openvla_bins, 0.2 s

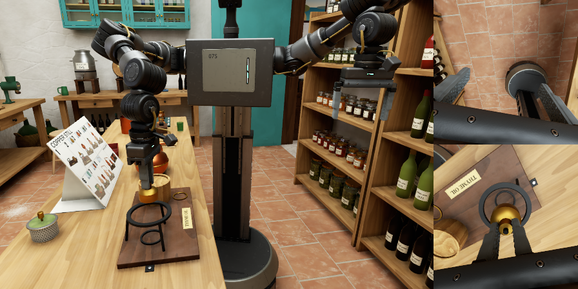R -192 104 735, 0 95 32, -15 32 -94, 21. L 377 -78 699, 1 95 33, -99 -5 15, 110. Base. Camera 542, -1 -95 -33

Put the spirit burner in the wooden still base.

128 128 128 128 128 128 0 128 128 128 128 128 128 255 128 128 128
